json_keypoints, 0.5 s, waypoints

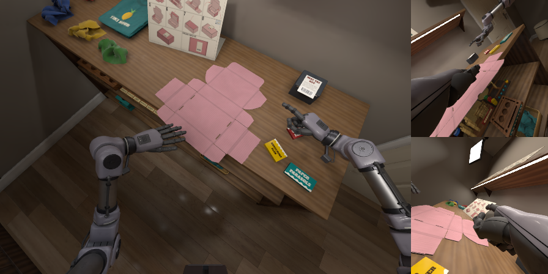R 494 -333 945, 34 54 -77, 71 39 59, 0, tips 41 84 85, 30 143 97, 5 40 64, -11 38 59, -27 36 54. L 417 169 900, 18 -26 -95, -36 88 -31, 28, tips 55 -104 74, 30 -140 101, 5 -154 102, -20 -144 98, -44 -120 88. Base. Head 0 69. Camera 216 0 1526, 36 0 -93, 0 -100 0
{"right": {"points": [453.0, -397.9, 1037.6, 487.3, -337.0, 939.5, 501.4, -329.2, 951.3], "thumb": [41.3, 83.7, 84.6], "index": [30.3, 143.0, 96.7], "middle": [5.0, 40.5, 63.8], "ring": [-11.2, 37.8, 58.9], "little": [-26.8, 35.9, 54.3]}, "left": {"points": [395.2, 200.0, 1014.3, 408.4, 190.2, 893.0, 425.5, 147.7, 907.9], "thumb": [55.1, -103.8, 74.3], "index": [29.9, -140.3, 100.8], "middle": [5.0, -153.7, 101.6], "ring": [-20.1, -144.4, 97.6], "little": [-43.8, -120.1, 88.0]}, "base": [0.0, 0.0, 0.000], "head": [0.001, 1.199]}

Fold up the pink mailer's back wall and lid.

{"right": {"points": [467.2, -389.8, 969.2, 499.0, -327.6, 871.2, 512.8, -319.2, 883.0], "thumb": [41.2, 83.8, 84.5], "index": [30.6, 143.7, 96.2], "middle": [5.0, 40.5, 63.7], "ring": [-10.9, 37.9, 58.9], "little": [-27.2, 35.3, 54.9]}, "left": {"points": [396.0, 193.2, 938.8, 409.3, 183.3, 817.5, 426.0, 140.7, 832.4], "index": [30.7, -142.8, 97.4], "middle": [5.0, -152.9, 102.1], "ring": [-20.5, -144.3, 97.6], "little": [-44.0, -121.9, 85.2]}, "base": [0.0, 0.1, 0.000]}
